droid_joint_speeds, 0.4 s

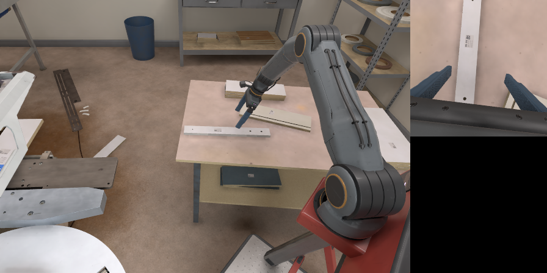R joints 43 61 78 32 42 76, 608 -418 83, 29 21 -93, 59 -80 0, 128. Torso joints 716. Camera 87 505 939, 45 -56 -69, -76 -65 4

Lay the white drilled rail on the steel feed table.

[-0.20, -0.08, 0.15, 0.09, -0.08, -0.04, 0.00, 0.000]
